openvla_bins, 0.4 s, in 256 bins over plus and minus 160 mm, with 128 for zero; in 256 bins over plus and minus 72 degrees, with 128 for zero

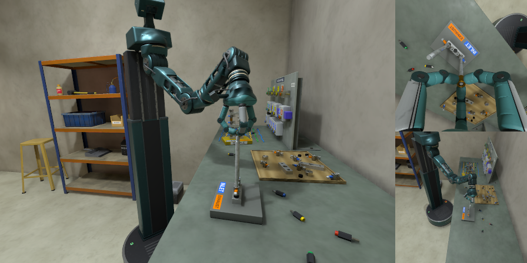R 125 12 574, 2 98 20, 0 -20 98, 12, tips 0 -14 136, 12 7 136, -13 7 136. Base. Camera 342, -3 -98 -20

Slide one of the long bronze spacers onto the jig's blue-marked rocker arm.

128 128 128 128 128 128 0 128 128 128 128 129 127 128 127 127 128 128 128
